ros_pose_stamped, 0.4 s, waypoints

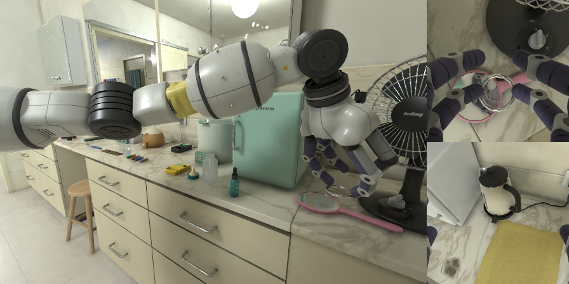R 385 -661 396, 80 -22 -55, -36 -92 -15, 202, tips 29 -117 235, 29 116 235, -29 116 235, -29 -116 235. L 1125 242 87, 49 12 -86, 24 -97 0, 39, tips 29 33 233, 29 -31 233, -29 -36 234, -29 36 234. Camera 691 -161 293, 17 96 -22, 98 -17 -1
right_pose: {position: {x: 0.3848, y: -0.6607, z: 0.3964}, orientation: {x: 0.859, y: -0.196, z: 0.473, w: 0.021}}
right_gripper: {position: 0.2017}
right_thumb: {thumb_x: 0.0295, thumb_y: -0.1166, thumb_z: 0.2346}
right_index: {index_x: 0.0295, index_y: 0.1164, index_z: 0.2347}
right_middle: {middle_x: -0.0295, middle_y: 0.1164, middle_z: 0.2347}
right_ring: {ring_x: -0.0295, ring_y: -0.1164, ring_z: 0.2347}
left_pose: {position: {x: 1.1250, y: 0.2422, z: 0.0872}, orientation: {x: -0.958, y: -0.116, z: -0.259, w: 0.032}}
left_gripper: {position: 0.0386}
left_thumb: {thumb_x: 0.0294, thumb_y: 0.0332, thumb_z: 0.2333}
left_index: {index_x: 0.0295, index_y: -0.0310, index_z: 0.2328}
left_middle: {middle_x: -0.0295, middle_y: -0.0363, middle_z: 0.2336}
left_ring: {ring_x: -0.0295, ring_y: 0.0357, ring_z: 0.2344}

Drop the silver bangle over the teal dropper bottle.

right_pose: {position: {x: 0.3848, y: -0.6605, z: 0.3964}, orientation: {x: 0.859, y: -0.196, z: 0.473, w: 0.021}}
left_pose: {position: {x: 1.0261, y: 0.2435, z: 0.1110}, orientation: {x: -0.969, y: 0.018, z: -0.246, w: -0.001}}
left_gripper: {position: 0.0385}
left_thumb: {thumb_x: 0.0294, thumb_y: 0.0339, thumb_z: 0.2330}
left_index: {index_x: 0.0295, index_y: -0.0309, index_z: 0.2329}
left_middle: {middle_x: -0.0295, middle_y: -0.0323, middle_z: 0.2328}
left_ring: {ring_x: -0.0295, ring_y: 0.0310, ring_z: 0.2333}
